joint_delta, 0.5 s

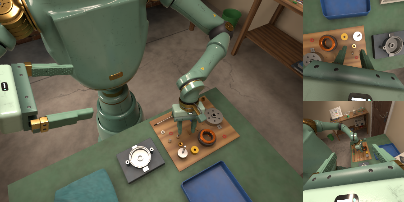R joints 67 51 -33 107 -81 91 -62, 415 -146 535, -3 91 -41, 100 2 -3, 110. L joints 55 41 -75 109 73 -89 -109, 457 156 146, 30 -11 -95, -36 -93 -1, 41. Torso joints 436. Base. Camera 683 -125 820, -50 27 -82, 48 88 0

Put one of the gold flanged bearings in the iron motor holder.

R499500500500500499500500 L442447481390401605442500 B500500500
